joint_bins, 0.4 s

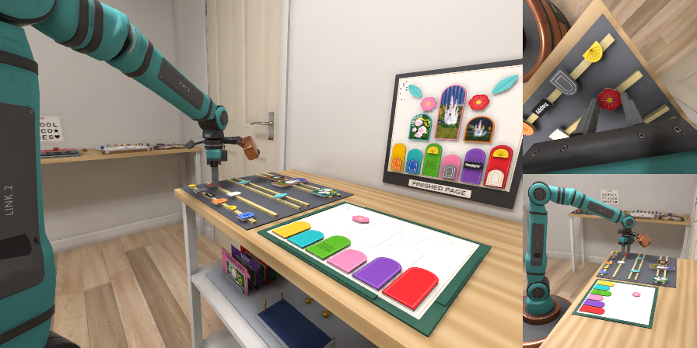R joints 5 2 112 0 66 59, 644 -51 22, 0 0 -100, 90 44 0, 38. Base. Camera -111 -457 249, 93 29 -23, 30 -95 1

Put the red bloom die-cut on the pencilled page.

135 124 126 128 134 121 77 128 128 128
